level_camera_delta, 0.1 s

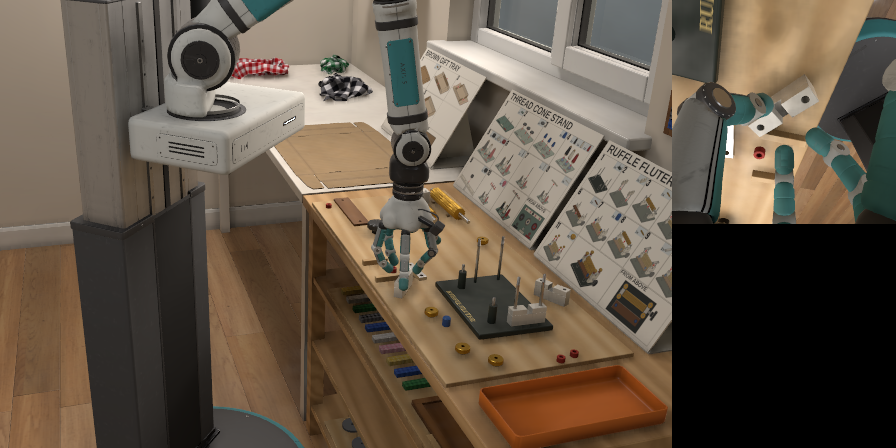R 154 725 1465, 0 100 0, -92 0 38, 40, tips 0 -28 147, 113 -37 129, 16 23 147, -16 23 147, -113 -37 129. Base. Camera 792, 1 40 92, 100 -3 0

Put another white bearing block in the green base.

R501512499500500500490t500505500i500500500m498497500r502497500l500500500 B500500500
